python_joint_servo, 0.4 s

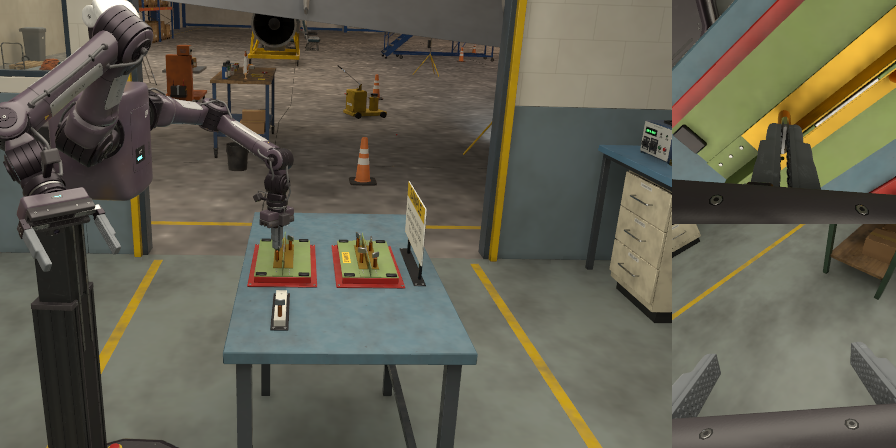R joints 148 20 79 123 70 -13 -27, 227 -672 445, 59 -54 -60, -67 -74 1, 110. L joints 72 62 -97 91 -67 -9 75, 452 354 95, 0 0 -100, 68 74 0, 5. Torso joints 904. Base. Camera 653 -1698 853, 0 95 -31, 100 2 3
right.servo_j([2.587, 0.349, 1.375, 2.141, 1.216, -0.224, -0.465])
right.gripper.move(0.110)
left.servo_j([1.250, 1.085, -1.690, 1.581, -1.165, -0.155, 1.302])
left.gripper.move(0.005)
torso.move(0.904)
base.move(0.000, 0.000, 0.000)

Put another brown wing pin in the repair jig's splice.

right.servo_j([2.585, 0.346, 1.378, 2.141, 1.214, -0.225, -0.462])
left.servo_j([1.258, 1.072, -1.719, 1.564, -1.142, -0.148, 1.000])
left.gripper.move(0.000)
